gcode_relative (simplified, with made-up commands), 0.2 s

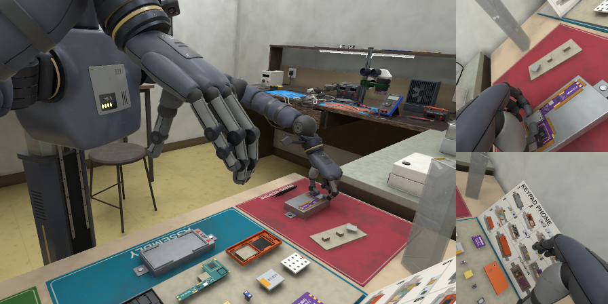R 519 -322 1115, 0 0 -100, 100 0 0, 96, tips 15 -12 123, 21 106 124, 4 106 125, -13 107 122, -28 104 102. L 656 247 808, 2 -1 -100, -84 54 -2, 5, tips 18 -32 107, 18 -60 108, 7 -45 65, -10 -42 57, -22 -41 52. Base. Camera 661 -616 1242, -32 88 -35, 93 36 4

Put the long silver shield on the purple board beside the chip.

T2 G91 G1 X0.0 Y0.0 Z0.0 A0.0 B0.0 C0.0 S5.6
T2 M100 (thumb) 0.9 3.0 1.0
T2 M100 (index) -0.9 -3.9 2.0
